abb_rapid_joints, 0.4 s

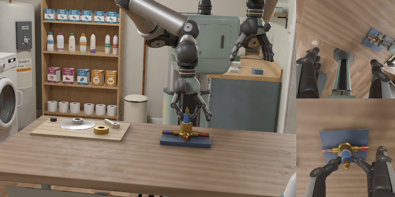R joints -54 143 46 105 -61 24 83, 532 -247 980, -1 5 -100, 35 94 4, 18, tips 0 -17 144, 23 86 142, 0 18 146, -23 78 145. L joints 143 2 -122 84 -68 55 -102, 517 0 1192, 0 0 -100, 0 -100 0, 126, tips 0 76 145, 23 -74 147, 0 -74 147, -23 -74 147. Torso joints 723. Base. Camera 1984 -813 1393, -94 27 -22, 27 96 4
T_ROB_R: MoveAbsJ [-53.6,142.6,45.5,104.8,-60.9,23.7,82.9], vmax, fine, tool0;
T_ROB_R: g_MoveTo 18.0;
T_ROB_R: Set_thumb [0.0,-17.3,143.9];
T_ROB_R: Set_index [23.0,85.9,142.0];
T_ROB_R: Set_middle [0.0,18.5,145.6];
T_ROB_R: Set_ring [-23.0,78.3,144.9];
T_ROB_L: MoveAbsJ [142.7,1.9,-121.5,84.0,-68.5,55.1,-102.3], vmax, fine, tool0;
T_ROB_L: g_MoveTo 126.1;
T_ROB_L: Set_thumb [0.0,75.7,144.9];
T_ROB_L: Set_index [23.0,-74.0,146.6];
T_ROB_L: Set_middle [0.0,-74.0,146.6];
T_ROB_L: Set_ring [-23.0,-74.0,146.6];
Set_torso [722.7];
Set_base [0.0,0.0,0.0];

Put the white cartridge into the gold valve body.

T_ROB_R: MoveAbsJ [-53.5,142.6,45.6,104.8,-60.9,23.9,82.9], vmax, fine, tool0;
T_ROB_R: g_MoveTo 21.0;
T_ROB_R: Set_thumb [0.0,-19.9,144.1];
T_ROB_R: Set_index [23.0,86.1,141.6];
T_ROB_R: Set_middle [0.0,19.5,145.6];
T_ROB_R: Set_ring [-23.0,77.9,145.1];
Set_base [0.0,0.1,0.0];
